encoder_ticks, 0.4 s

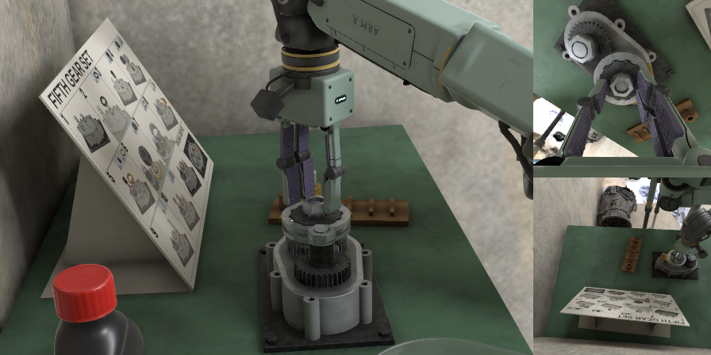R joints -101 111 59 125 54 101 -102, 500 157 134, 0 0 -100, 93 -38 0, 39. Torso joints 568. Base. Camera 196 985 527, 37 -84 -39, -92 -38 -5
904,3309,2717,3474,2666,3196,888,39,568,0,0,2048

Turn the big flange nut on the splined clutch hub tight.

895,3324,2723,3475,2660,3182,648,18,567,0,0,2048
